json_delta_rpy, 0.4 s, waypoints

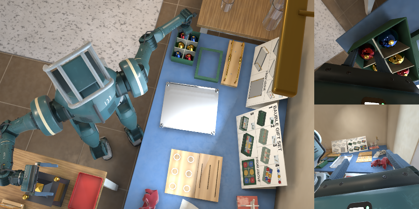R 310 -301 406, 48 88 -7, 88 -48 6, 110. L -259 667 59, 0 0 -100, 100 7 0, 51. Base. Camera 623 62 1802, -29 14 -95, 44 90 0

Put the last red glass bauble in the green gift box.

{"right": {"position": {"x": -0.2, "y": 0.2, "z": -0.1}}, "left": {"position": {"x": 0.5, "y": 0.2, "z": -3.6}, "rotation": {"roll": 0.0, "pitch": -0.1, "yaw": 0.0}, "grip": 0.60}, "base": {"forward": -0.1, "left": 0.1, "turn_left": 0.0}}
